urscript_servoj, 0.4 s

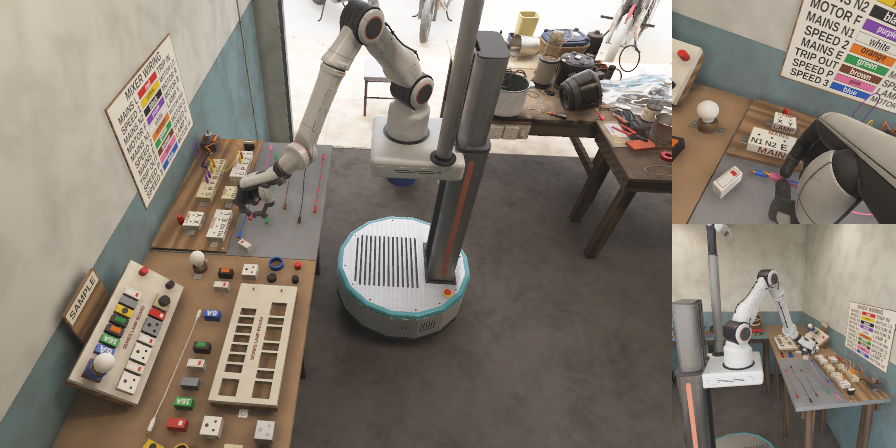R joints -42 34 117 75 -31 -6, 577 367 70, 15 26 -95, 97 -22 9, 0, tips 25 53 154, 26 78 156, 9 63 93, -14 59 83, -31 58 75. Torso joints 584. Base. Camera 201 1439 1132, 6 -70 -71, -100 -8 0
servoj([-0.7285, 0.5978, 2.0486, 1.3109, -0.5328, -0.1104])
rq_move(255)
set_thumb([0.025, 0.053, 0.154])
set_index([0.026, 0.078, 0.156])
set_middle([0.009, 0.063, 0.093])
set_ring([-0.014, 0.059, 0.083])
set_little([-0.031, 0.058, 0.075])
set_torso([0.584])
set_base([0.000, 0.000, 0.0000])

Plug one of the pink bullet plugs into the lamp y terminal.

servoj([-0.8346, 0.3497, 2.1724, 1.9504, -0.6679, -0.7066])
rq_move(254)
set_thumb([0.026, 0.065, 0.148])
set_index([0.028, 0.067, 0.151])
set_middle([0.009, 0.064, 0.090])
set_ring([-0.015, 0.062, 0.079])
set_little([-0.031, 0.059, 0.072])
set_base([0.000, 0.000, 0.0001])
